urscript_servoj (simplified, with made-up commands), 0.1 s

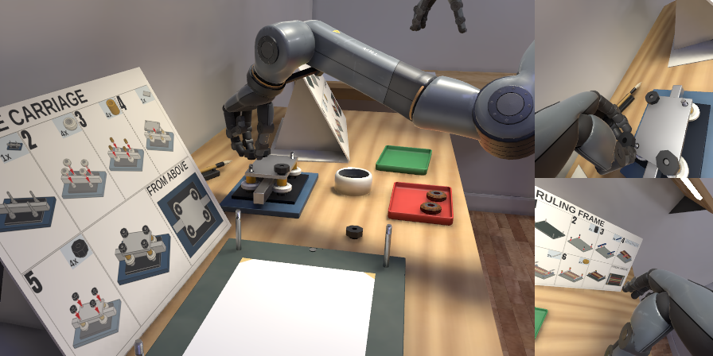R joints 38 53 -32 133 40 -98 62, 529 -144 293, 0 0 -100, 100 0 0, 96, tips 17 -13 122, 29 106 123, 6 107 125, -18 107 121. L joints 10 36 7 95 41 -72 -8, 584 444 104, -1 0 -100, -99 14 1, 20, tips 16 -29 123, 25 -64 125, 6 -66 124, -13 -42 57. Torso joints 702. Camera -95 1139 395, 64 -69 -34, -74 -68 0
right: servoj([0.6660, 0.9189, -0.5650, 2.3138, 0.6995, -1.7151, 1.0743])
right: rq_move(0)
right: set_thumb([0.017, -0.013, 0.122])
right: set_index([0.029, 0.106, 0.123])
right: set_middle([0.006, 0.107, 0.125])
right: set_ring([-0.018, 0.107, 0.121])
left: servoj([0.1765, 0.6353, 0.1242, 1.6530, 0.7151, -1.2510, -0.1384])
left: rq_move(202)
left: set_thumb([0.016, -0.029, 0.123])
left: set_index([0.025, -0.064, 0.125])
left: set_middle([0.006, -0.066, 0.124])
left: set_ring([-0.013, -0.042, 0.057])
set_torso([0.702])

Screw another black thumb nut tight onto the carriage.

left: servoj([0.1819, 0.6297, 0.1165, 1.6452, 0.6961, -1.2418, -0.1247])
left: rq_move(242)
left: set_thumb([0.018, -0.042, 0.120])
left: set_index([0.024, -0.057, 0.123])
left: set_middle([0.006, -0.059, 0.122])
left: set_ring([-0.013, -0.041, 0.058])
